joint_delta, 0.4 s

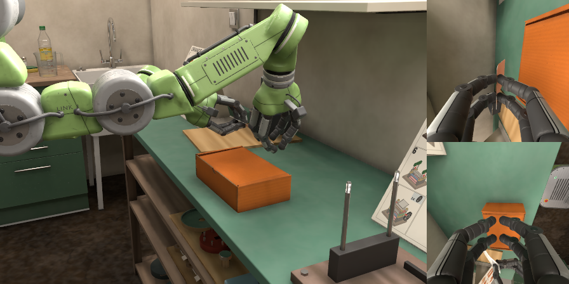R joints 5 8 73 35 72 -137 -128, 605 -167 176, 15 31 -94, -99 0 -16, 4, tips 18 -10 147, 18 10 147, -18 10 147, -18 -10 146. L joints -34 -21 56 79 -17 -72 58, 607 6 176, 90 4 -44, -44 -2 -90, 0, tips 18 4 146, 18 -7 146, -18 -7 146, -18 4 145. Torso joints 742. Base. Camera 144 -901 470, 38 87 -32, 92 -40 -1

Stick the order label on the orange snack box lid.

R500501499500500501499501t500499499i500500499m500499500r500500500 L414506450490380518615501t500488494i500519490m500518490r500486493 B500500500
